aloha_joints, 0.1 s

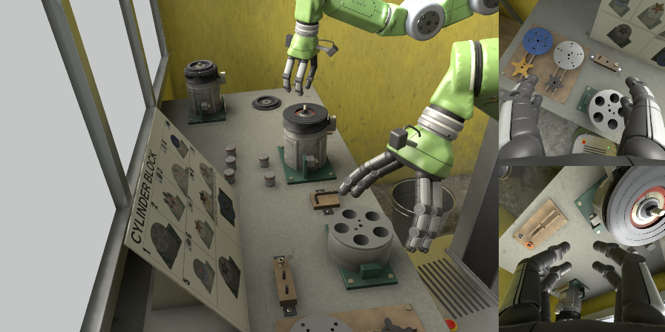R joints 7 -20 82 54 123 139 75, 505 -269 186, 11 -9 -99, 73 69 2, 34, tips 18 -25 147, 18 25 146, -18 25 146, -18 -25 147. L joints 10 -9 48 85 144 111 -124, 591 289 200, 54 9 -84, 21 -98 3, 126, tips 18 74 147, 18 -74 147, -18 -74 147, -18 74 147. Torso joints 776. Base. Camera 899 689 637, -19 -80 -57, -96 29 -8
[0.180, -0.152, 0.834, 1.489, 2.516, 1.942, -2.157, 1.00, 0.018, 0.074, 0.147, 0.018, -0.074, 0.147, -0.018, -0.074, 0.147, -0.018, 0.074, 0.147, 0.123, -0.357, 1.434, 0.940, 2.138, 2.420, 1.310, 0.27, 0.018, -0.025, 0.147, 0.018, 0.025, 0.146, -0.018, 0.025, 0.146, -0.018, -0.025, 0.147, 0.776, 0.000, 0.000, 0.000]

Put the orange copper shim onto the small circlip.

[0.180, -0.155, 0.835, 1.491, 2.515, 1.942, -2.157, 1.00, 0.018, 0.074, 0.147, 0.018, -0.074, 0.147, -0.018, -0.074, 0.147, -0.018, 0.074, 0.147, 0.261, -0.390, 1.359, 1.002, 2.194, 2.364, 1.333, 0.27, 0.018, -0.025, 0.147, 0.018, 0.025, 0.146, -0.018, 0.024, 0.147, -0.018, -0.025, 0.146, 0.776, 0.000, 0.000, 0.000]
